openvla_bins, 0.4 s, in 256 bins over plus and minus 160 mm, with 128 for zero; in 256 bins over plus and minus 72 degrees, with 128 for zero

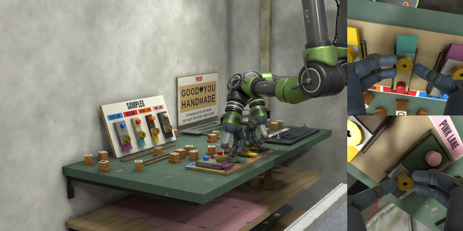R 306 111 1834, -1 98 21, -31 -21 93, 23, tips 0 -21 129, 12 18 130, -12 20 131. L 202 135 1687, 4 98 21, -53 19 -82, 23, tips 0 20 129, 12 -20 131, -12 -20 131. Base. Camera 435, -1 -99 -16

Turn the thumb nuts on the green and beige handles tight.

128 129 128 128 132 129 32 128 132 126 128 128 127 128 127 127 129 129 128 128 130 129 4 128 125 125 128 130 126 128 129 126 128 128 128
